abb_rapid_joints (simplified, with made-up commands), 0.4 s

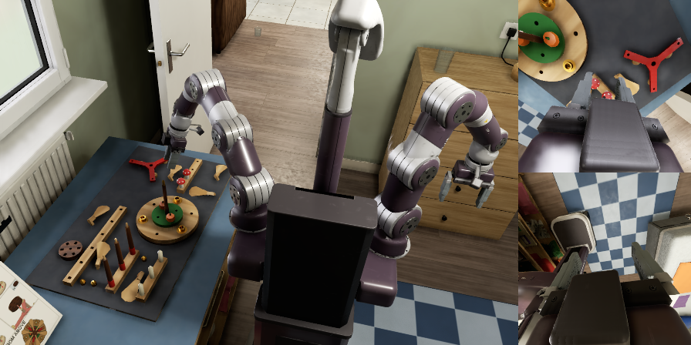R joints 50 3 2 128 1 48 -50, 238 -375 312, 0 0 -100, 0 -100 0, 94. L joints 43 46 6 88 -28 40 103, 363 580 148, -17 25 -95, 83 56 0, 44. Torso joints 666. Base. Camera -796 49 1166, 75 13 -65, 21 -98 5
T_ROB_R: MoveAbsJ [49.9,2.5,1.9,128.5,0.9,47.9,-50.5], v10, fine, tool0;
T_ROB_R: g_MoveTo 94.0;
T_ROB_L: MoveAbsJ [42.7,45.9,5.6,88.0,-28.5,40.5,103.2], v10, fine, tool0;
T_ROB_L: g_MoveTo 44.3;
Set_torso [666.2];
Set_base [0.0,0.0,0.0];

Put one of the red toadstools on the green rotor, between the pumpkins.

T_ROB_R: MoveAbsJ [49.9,2.6,1.9,128.4,0.9,47.9,-50.5], v10, fine, tool0;
T_ROB_L: MoveAbsJ [40.9,47.4,5.8,86.7,-28.6,40.6,105.2], v50, fine, tool0;
Set_base [-0.2,0.0,0.0];
